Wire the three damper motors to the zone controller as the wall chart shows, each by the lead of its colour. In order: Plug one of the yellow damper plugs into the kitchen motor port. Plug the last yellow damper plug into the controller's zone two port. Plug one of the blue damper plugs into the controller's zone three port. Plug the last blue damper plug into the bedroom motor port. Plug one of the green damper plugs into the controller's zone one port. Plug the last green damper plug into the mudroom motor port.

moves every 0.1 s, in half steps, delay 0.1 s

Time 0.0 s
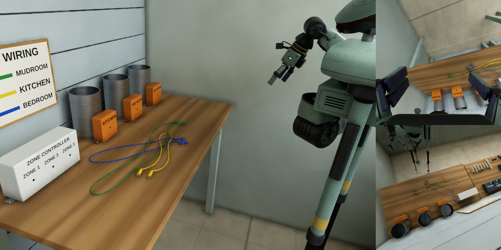C525 R595576529464591521441495420120e691571506

hold
R498500499
R495502497496502503500
R485504495494504508500
R474506490489506513500
R463506484483508516500
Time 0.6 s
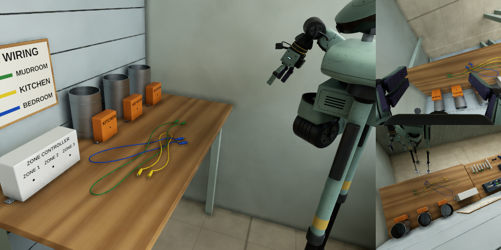C525 R593577529461590519439491421120e691572506

R454508480477510520500
R446508474471514524500
R438506468465518527500e498508508
R433502463458520531500e498512508
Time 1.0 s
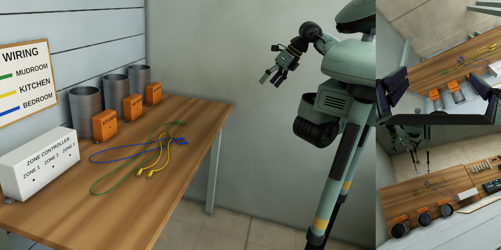C525 R582578524449586507436468431120e690573509

R429496459449522533500
R422490454440526533500
R422482454432528531500
R423474452421530531500
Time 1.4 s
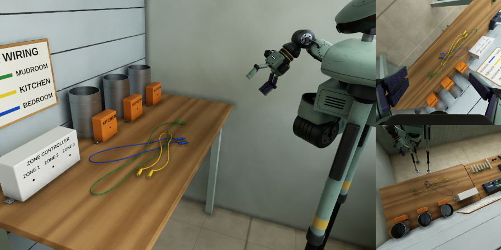C525 R569578516433574490437436456120e689575511

R426466455413532529500e494528522
R430458462403532526500e493532523
R432450471393532524500e490530524
R436446485386532520500e490526522
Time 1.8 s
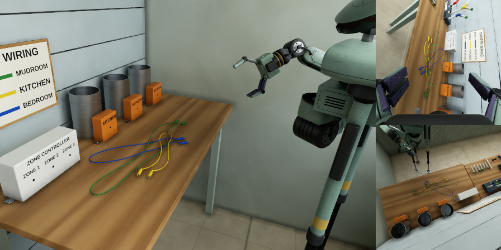C525 R552570506415541468450417527120e687580517

R443448499379530515500e491530522
R449450518374528512500e489530523
R455454534376526513500e484528523
R458456546387524514500e482524527
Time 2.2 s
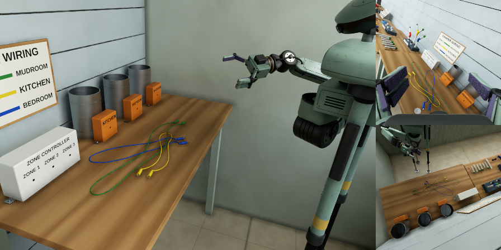C525 R540559507405503469469468590120e684585521

R460456554405524518500e474516532
R461456561430528520500e469506536
R464462565456534517500e466496537
R466478561477540507500e462488537
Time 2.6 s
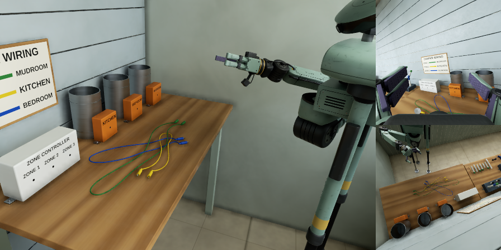C525 R532551517403479489484522596120e680586527

R466494557487542496500e457484539
R468520551493542483500e450484538
R474542545496538471500e454486535
R480562532498534463500e454482531
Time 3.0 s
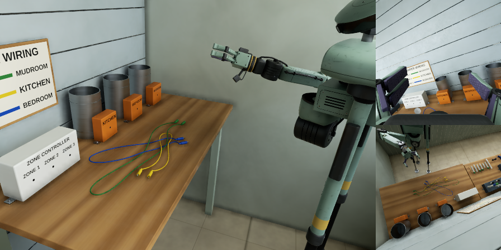C525 R525550529404481520512534593120e670583534

R488576521499528455500e453484528
R496584509500522449500e455482525
R505588503501518447500e458482522
R515592496498514448500e459482516
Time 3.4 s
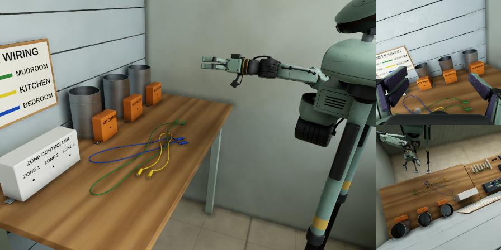C525 R522565534408510539540526588120e661581540

R523592493494512448500e464482514
R530586492491512454500e470486512
R532578493491512460500e472488511
R536572495489512463500e476492508
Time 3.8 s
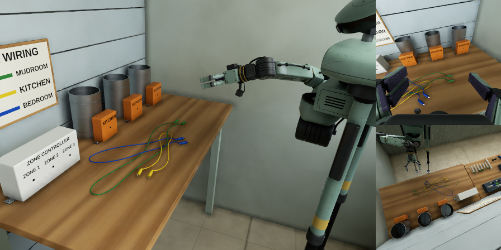C525 R527584533422542546555511583120e654578543

R535560497489512468500e481490507
R532548498493510474500e488490503
R526536497494508479500e488492503
R520526496496506485500e489496504
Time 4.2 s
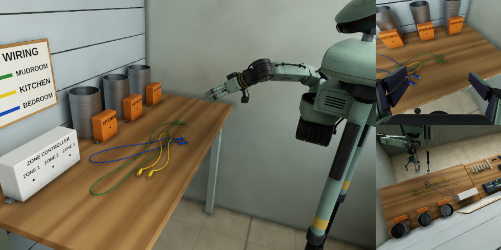C525 R534597532437561548563503578120e651577545

R512516499496504489500
hold
hold
hold
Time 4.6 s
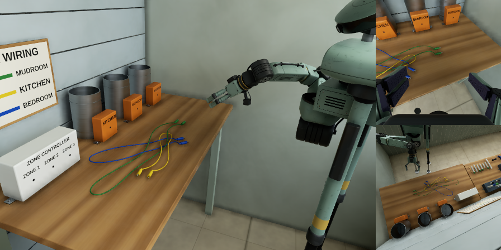C525 R537601532444567548565500576120e649576545

B502501502
B509505511
B521512525
B533520539
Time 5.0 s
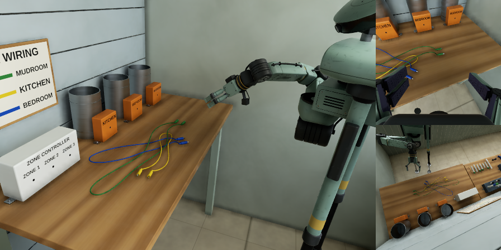C525 R533600530443567547564500577120e646576545

B543527551
B550531560
B552533564
B553534565
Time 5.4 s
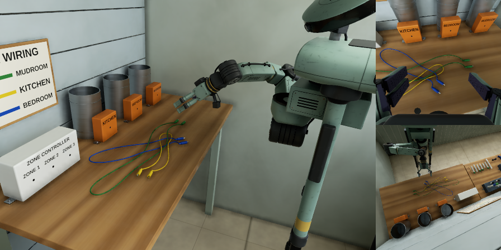C525 R497601512436567538551500586120e611576545

B550532561
R501500498 B544527553
B535521542
B524514530
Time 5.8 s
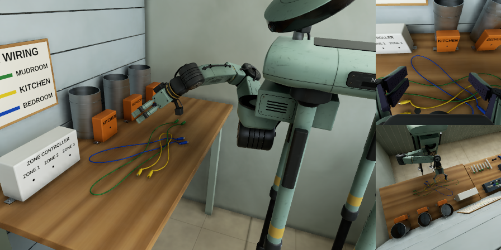C525 R461601487431567527536500593120e566576538

B511507514
R504498502499500502500
hold
hold
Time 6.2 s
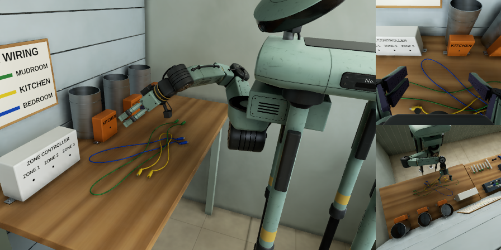C525 R455601480430567524533500594120e553576534

hold
hold
hold
R508518488504490487460
R516536477510478469460
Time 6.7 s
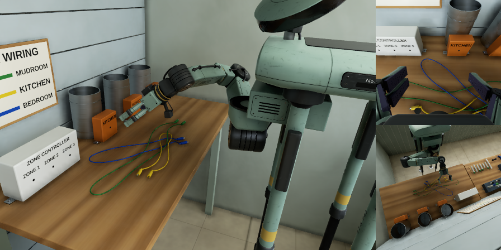C525 R455601480430567524533500595120e554576535

R523542467517462451460
R525536463520446436460
R524528465517434433460
R525524466514426434460
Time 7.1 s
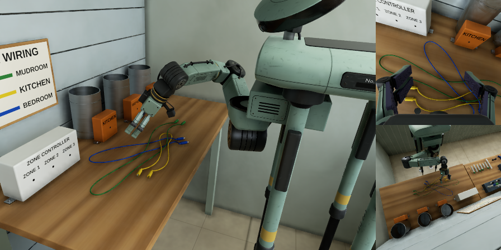C525 R459609473453587515498482598098e543571533

R525520466509422440460
R524518465504418446460
R525518463499414455460e438516490
R527518462499412466460e458494486
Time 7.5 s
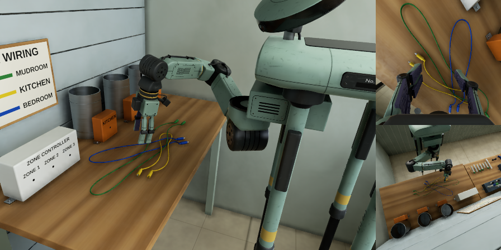C525 R464613467484599505444487582066e531573531

R531518455499414479463e466498488
R532518447500422491500e464512492
R532516449499448497500
R527512458500476500500
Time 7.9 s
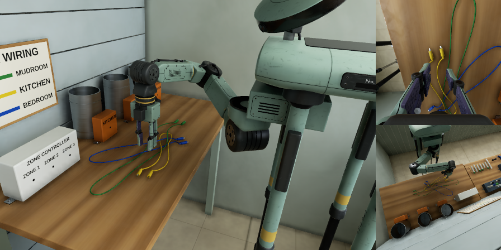C525 R470617458500600500406500535030e523574529

R518508473
R507502490
hold
hold
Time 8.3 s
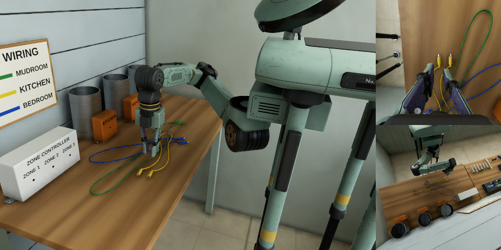C525 R474618452500600500403500524020e519574528

R502522501500500500518
R505546504500498500500
R505566507e511534514
R506572510500498500500e512536512
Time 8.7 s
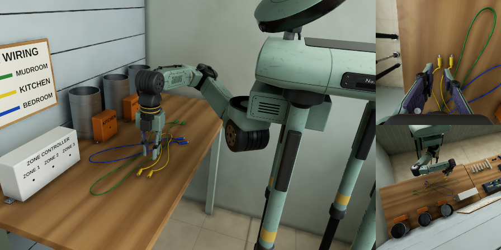C525 R475623452500600500403500524026e520577529

R505568507500496500500e510536511
R505556504e508534511
R503544504e507522508
R504532502
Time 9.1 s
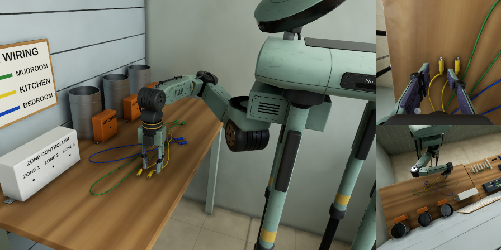C525 R476637454500600500402500522038e521585531

R502522501
R500514500
hold
hold
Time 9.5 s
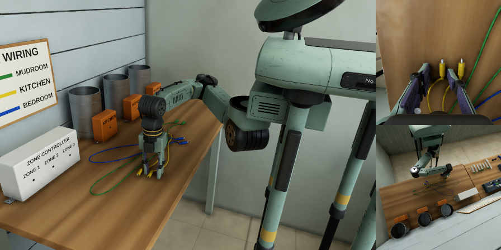C525 R476642454500600500402500522038e522587531

R490502502500500500462
R485502504
R485502504
hold
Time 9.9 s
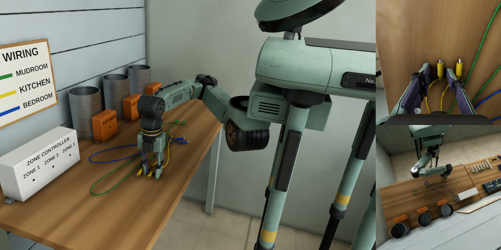C525 R474642454500600500402500522032e521587531

hold
hold
hold
hold
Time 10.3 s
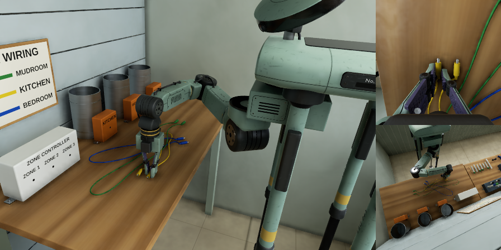C525 R474642454500600500402500522011e521587531

R497470505
R494438517500504504500
R480420546501524521500e557464512
R467424577504544538500e590466517
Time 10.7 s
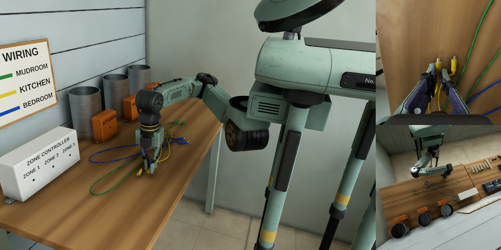C525 R473636456499600500403499523010e522585531

R457440594503566548500e606480520
R456464596501578549500e599496517
R455482594493584541500e575506510
R454492591485586531500e548510506
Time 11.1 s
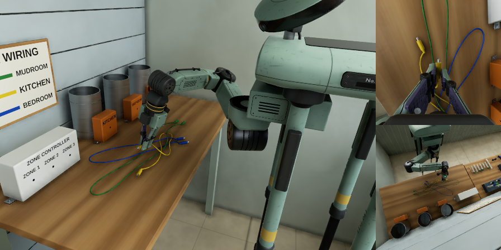C525 R465623474471595509426472561010e542581535

R454500591477590516500e517508502
R453508588470590497500e485502499
R450514585466586479500e453500497
R445520587463582466500e430498493
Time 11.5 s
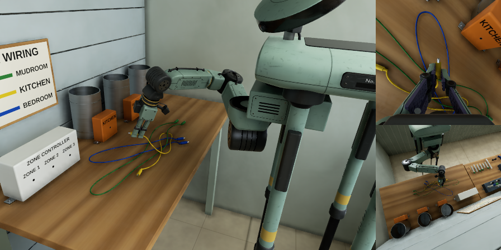C525 R455623492468594515480478596010e547582536

R440526582470566466500e419500488
R435530575477550469500e415504483
R440528555487528480500
R452524535495512491500
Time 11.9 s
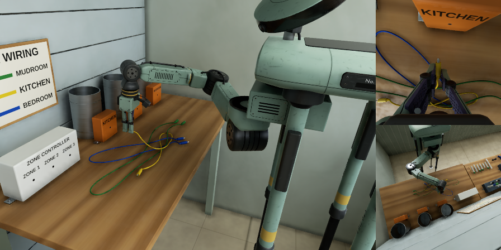C525 R441629512499600500531500595010e527583532

R475514515
hold
R498500499
hold
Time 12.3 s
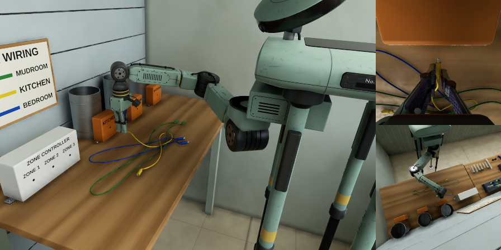C525 R436631515500600500533500594010e524584532

R498500499
R490500502
R480500504
R475500506
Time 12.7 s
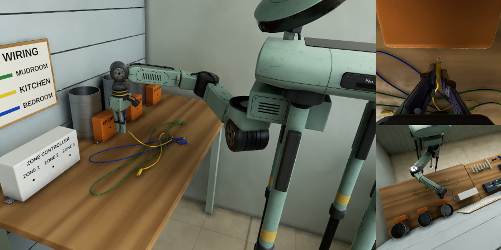C525 R435631515500600500533500595010e523584531

R476500508
R481500507
R485500504
R487500505
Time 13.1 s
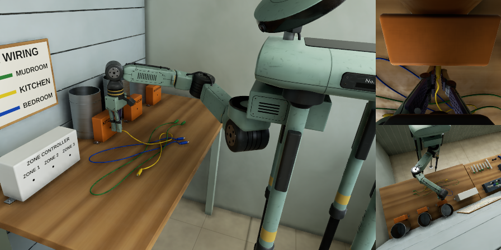C525 R430631516500600500533500595010e519585530

R487500505
R487500505
R485500504
R485500504501500503500e491492496
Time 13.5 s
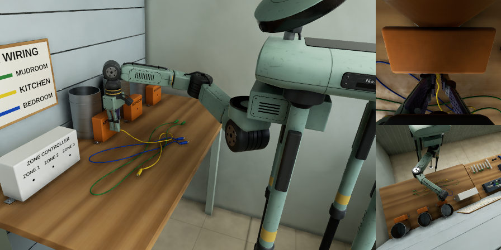C525 R428631517501600500533500595010e516585529

R485500504
R488500503
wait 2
R488500503
R485500504
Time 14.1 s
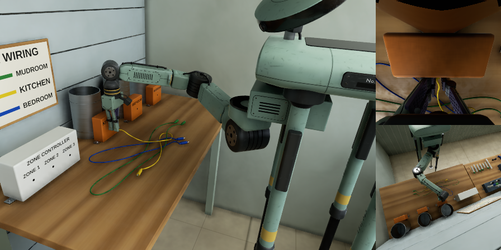C525 R427631517501600500533500595010e515584528

hold
hold
R493500501
R501500498
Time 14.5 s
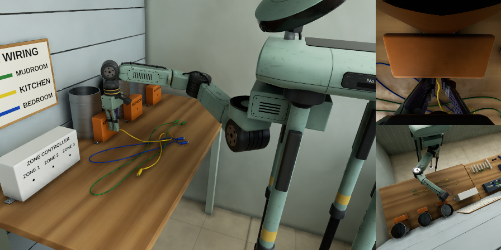C525 R427631517502600500532500595010e515584528

R503500499
hold
R501498498
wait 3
R500498500500500500510
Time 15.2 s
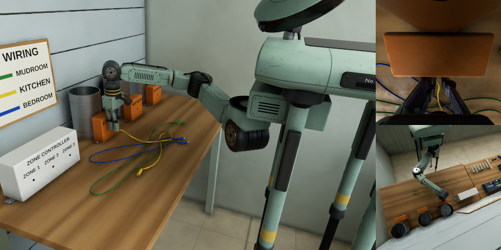C525 R427631517500600500533500594010e516584529

hold
hold
hold
R500498500
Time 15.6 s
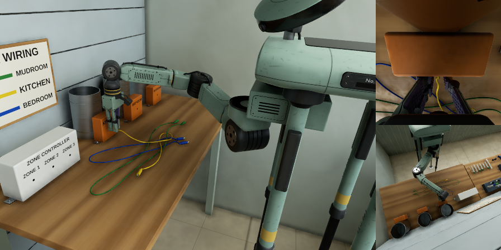C525 R427631517500600500533500594020e516584529

R505482498
R512464493500498500500
R530450479502496505500
R544448464507490512500e553472515
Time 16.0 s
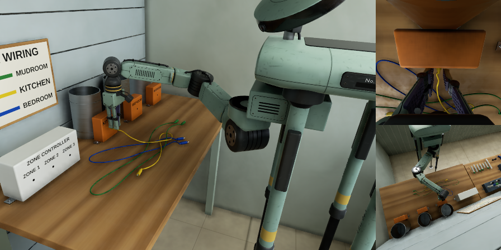C525 R429626516499600500532500595020e517582529

R549454448519474529500e583476522
R545462439532460544500e598484523
R541472433540448550500e601496520
R534478434544442546500
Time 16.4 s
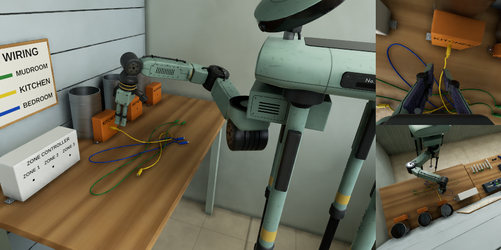C525 R439617505473595515513488599020e533578533

R531484431547436536500
R531486426548432525500e552496503
R536490422543426503500
R537494420535426479500
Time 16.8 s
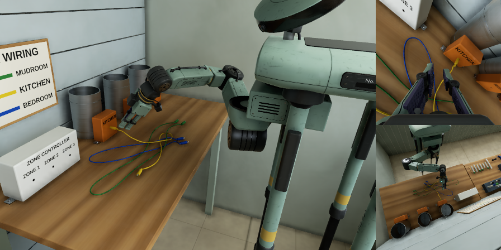C525 R446613491442578524474455585020e548578535

R535500419523428458500
R536504422512432443500
R537506424503438435500
R537508424497444432500
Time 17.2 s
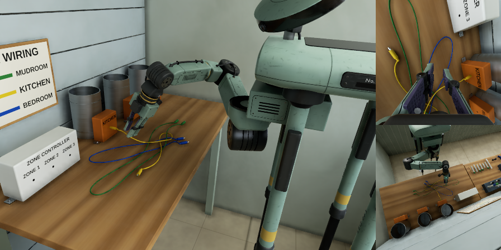C525 R454613474460591511424460552020e542572533

R537512423494454439500e401484470
R538516421493464450500e411490468
R534518434495480469500e436496476
R526518450496492485500e461498484
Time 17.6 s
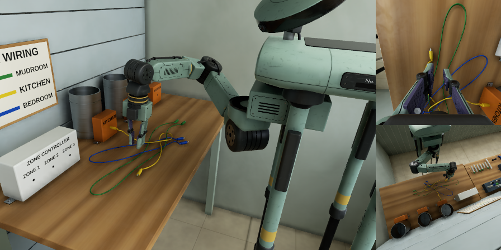C525 R462616458496600501403496525020e523568527

R513512473
hold
R500500500500500500500
hold
R500500500
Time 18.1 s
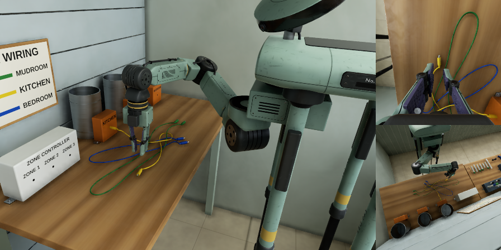C525 R464618453500600500403500524020e518568525

hold
R502512501500500500512
R503532504
R502554505
R502568505500498500500e502530510
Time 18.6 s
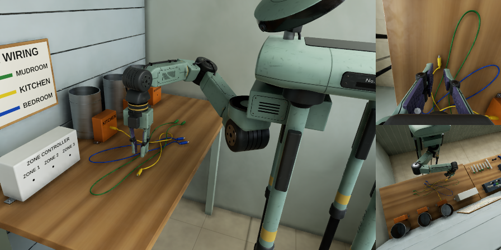C525 R465623454500600500403500524029e518571526

R504572506e502530510
R504564506e501528507
R503550504e501524507
R502538501e500518504
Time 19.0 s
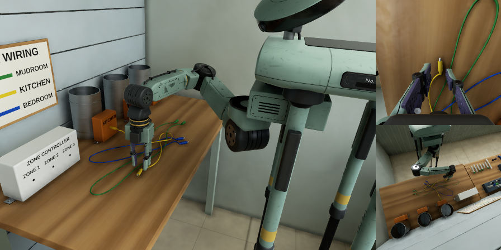C525 R465635455500600500403500523032e518576528

R500526500e497512501
R500516500e499506502
R500508500
hold
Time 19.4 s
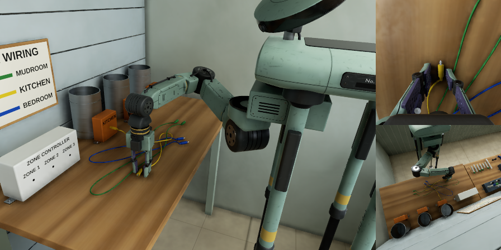C525 R465642455500600500403500523032e518579528

hold
R495502506500500500468
R491502509
R491502509
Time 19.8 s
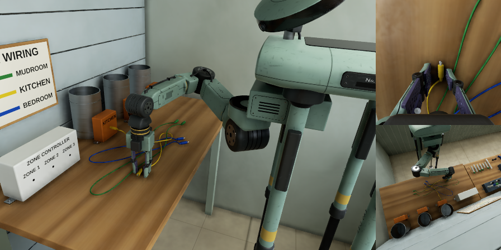C525 R465642455500600500403500523031e518579529

hold
hold
hold
hold
